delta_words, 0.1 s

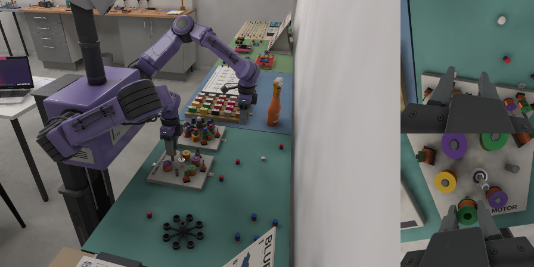R -119 659 941, 0 100 0, -27 0 -96, 35. L 178 586 1054, 0 100 0, -27 0 -96, 44. Base. Camera 732, 0 53 85, 100 1 0

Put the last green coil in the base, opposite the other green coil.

R down 8 close 12 L right 0 tipaway 0 B500500500
